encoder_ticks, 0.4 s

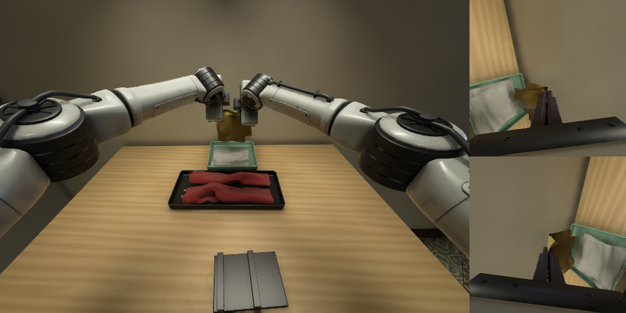R joints 97 0 -96 38 65 -44 -43, 822 -23 195, 82 14 -55, -55 -1 -83, 3. L joints 101 2 -102 40 -116 47 144, 823 57 211, 84 -3 -54, 54 1 84, 2. Torso joints 316. Base. Head 0 34. Camera 158 0 453, 82 0 -57, 0 -100 0
3148,2053,958,2477,2783,1550,1557,3,3192,2065,883,2499,734,2585,3685,2,316,0,0,2048,2048,2440

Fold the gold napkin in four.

3207,2082,959,2541,2852,1469,1548,6,3241,2089,922,2537,800,2664,3628,1,315,0,0,2048,2049,2441
